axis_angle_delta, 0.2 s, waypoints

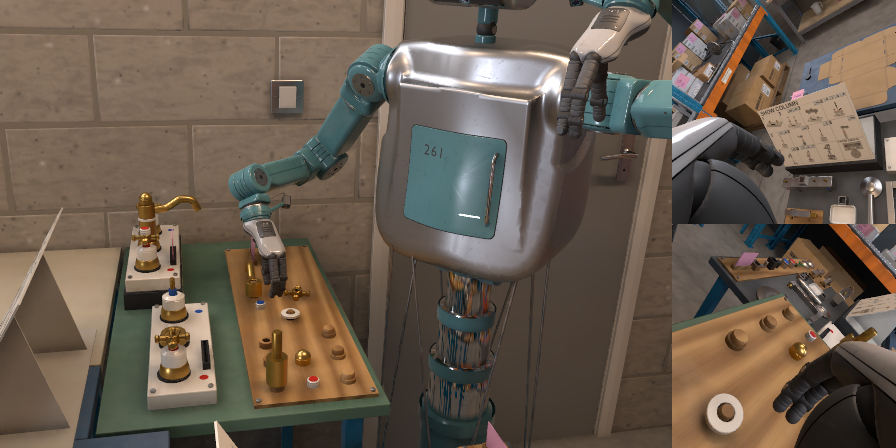R 287 -311 73, 0 0 -100, 49 87 1, 46, tips 15 16 125, 21 77 125, 4 78 126. L 401 318 531, 0 0 -100, -100 0 0, 96, tips 15 12 123, 21 -106 124, 4 -106 125. Base. Camera 1289 598 696, -75 -56 -34, -61 79 3

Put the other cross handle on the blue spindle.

right position: -9.5 -1.6 -2.0; rotation: 0.00 0.00 1.00 16.9; gripper: 4.6; thumb: 0.0 0.0 0.0; index: 0.0 0.0 0.0; middle: 0.0 0.0 0.0
left position: 0.0 0.0 0.0; rotation: 0.27 -0.93 0.27 0.2
base: 0.0 0.0 0.0
